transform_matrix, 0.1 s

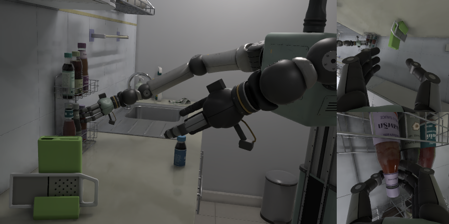R 751 -554 144, 93 14 -34, -14 99 3, 23, tips 0 -25 144, 23 22 147, 0 15 146, -23 9 144. L 546 253 319, 53 -67 -52, 72 68 -14, 60, tips 0 40 145, 23 -37 146, 0 -38 147, -23 -38 146. Base. Camera 755 887 502, -26 -94 -22, -96 25 6
right matrix: -0.338 -0.138 0.931 0.751 -0.019 0.990 0.140 -0.554 -0.941 0.030 -0.338 0.144; gripper: 0.023; thumb: 0.000 -0.025 0.144; index: 0.023 0.022 0.147; middle: 0.000 0.015 0.146; ring: -0.023 0.009 0.144
left matrix: -0.444 0.722 0.531 0.546 0.304 0.679 -0.669 0.253 -0.843 -0.136 -0.521 0.319; gripper: 0.060; thumb: 0.000 0.040 0.145; index: 0.023 -0.037 0.146; middle: 0.000 -0.038 0.147; ring: -0.023 -0.038 0.146
base: 0.000 0.000 0.000

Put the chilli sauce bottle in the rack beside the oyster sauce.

right matrix: -0.338 -0.138 0.931 0.751 -0.020 0.990 0.139 -0.553 -0.941 0.028 -0.337 0.143; gripper: 0.008; thumb: 0.000 -0.002 0.135; index: 0.023 -0.001 0.138; middle: 0.000 0.002 0.141; ring: -0.023 0.003 0.141
left matrix: -0.443 0.722 0.531 0.545 0.304 0.678 -0.669 0.254 -0.843 -0.135 -0.520 0.319; thumb: 0.000 0.039 0.145; index: 0.023 -0.038 0.146; middle: 0.000 -0.039 0.146
